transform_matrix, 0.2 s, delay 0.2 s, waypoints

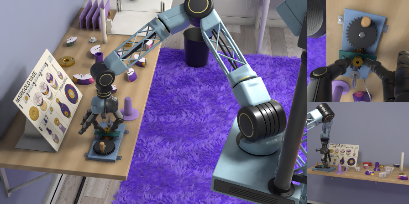R 701 0 81, 0 -1 -100, 94 35 0, 31, tips 0 -29 176, 30 109 170, 0 25 178, -30 107 170. Base. Camera -52 1368 1388, 29 -74 -60, -93 -36 0
matrix: -0.354 0.935 -0.001 0.701 0.935 0.354 -0.005 0.000 -0.004 -0.003 -1.000 0.081; gripper: 0.031; thumb: 0.000 -0.029 0.176; index: 0.030 0.109 0.170; middle: 0.000 0.025 0.178; ring: -0.030 0.107 0.170
base: 0.000 0.000 0.000

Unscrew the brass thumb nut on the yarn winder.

matrix: 0.333 0.943 -0.005 0.701 0.943 -0.333 -0.004 0.000 -0.006 -0.003 -1.000 0.082; gripper: 0.026; thumb: 0.000 -0.026 0.176; index: 0.030 0.125 0.156; middle: 0.000 0.022 0.177; ring: -0.030 0.125 0.157
